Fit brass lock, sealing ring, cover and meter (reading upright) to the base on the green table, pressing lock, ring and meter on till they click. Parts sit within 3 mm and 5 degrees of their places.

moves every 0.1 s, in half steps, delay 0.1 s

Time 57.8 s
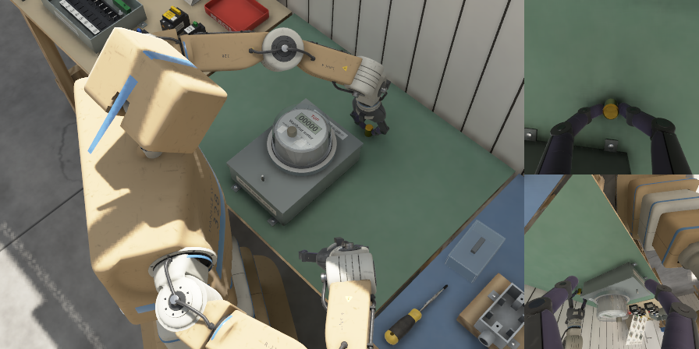C560 R517811381490585551401494490096t500444646i500556647e512740292 L550854489510599514580500440017t500516645i500482646e492762481

L494416500
L492398500t500493497i500511496
L487392499t500491496i500514495
L484394496500496500500t500489496i500516494
L479400491499494501500t500488495i500519493
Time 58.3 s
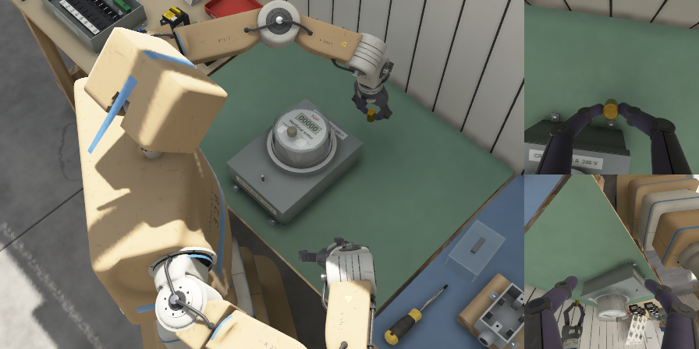C560 R517811381490585551401494490096t500444646i500556647e512740292 L549832489511598514580499440017t500516645i500483646e490744488

L471410484499492501500t500486494i500521491
L460422479499488501500t500484493i500523490e483438506
L451430473499484501500e480434503
L442440468499480501500e477436501
L435450461499478501500e476442499
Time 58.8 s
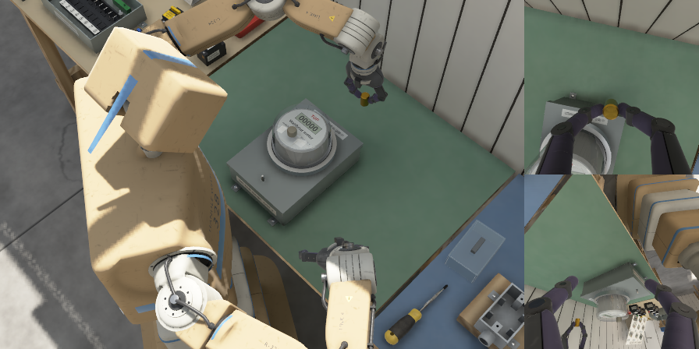C560 R517811381490585551401494490096t500444646i500556647e512740292 L541811484510598515586499449016t500516645i500483646e484727492

L425462454497474503500e474444495
L418470450497472503500e476448494
L409478445499468504500e476454491
L406482442499468504500e481464491
L403486439497466503500e481466485
